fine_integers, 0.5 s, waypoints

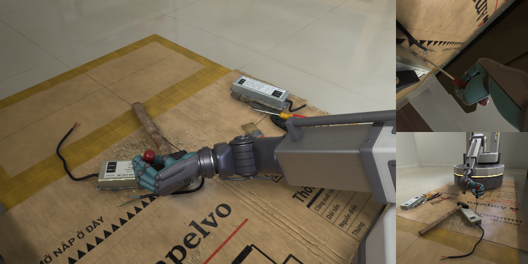R 726 202 144, 97 24 3, -23 93 -29, 0, tips 18 39 120, 21 55 121, 4 50 120, -11 42 111, -25 50 106. Camera 325 434 655, 51 -53 -68, -72 -69 0
72551,20166,14352,-4122,14869,-389,0,1832,3869,12013,2068,5477,12102,437,4986,11991,-1072,4168,11122,-2471,5045,10593

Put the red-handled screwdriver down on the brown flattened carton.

73072,21110,14607,-6141,15572,-843,0,2045,7248,10142,1929,2988,10902,455,4868,11892,-896,3073,10280,-2445,5078,10575
